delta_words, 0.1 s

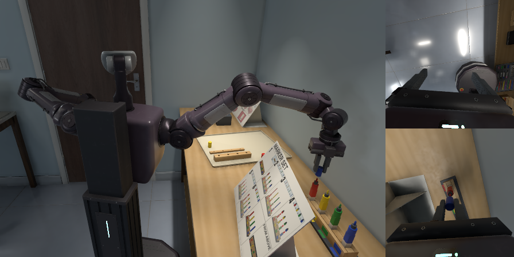R 507 512 778, -1 100 0, 98 1 -19, 21. L -574 703 1275, 0 100 0, 99 0 -17, 110. Base. Camera 706, 1 41 91, 100 -2 0

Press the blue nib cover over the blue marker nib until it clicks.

R right 4 up 5 near 52 cw 3 close 9 L right 0 B500500500
